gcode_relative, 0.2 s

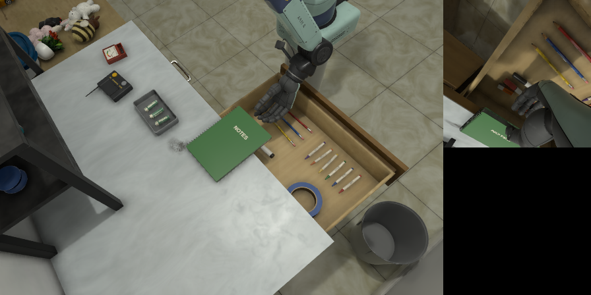R 377 157 143, 100 4 -5, -5 0 -100, 27, tips 15 26 124, 21 68 125, 4 68 125, -12 69 122, -28 71 109. Camera 697 554 940, -17 -42 -89, -80 59 -12

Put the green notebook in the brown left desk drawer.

G91 G1 X15.2 Y0.4 Z-0.2 A0.0 B0.0 C0.0 S17.7
M100 (thumb) -0.7 3.4 -0.4
M100 (index) 0.0 -3.2 -1.0
M100 (middle) 0.0 -2.2 -0.2
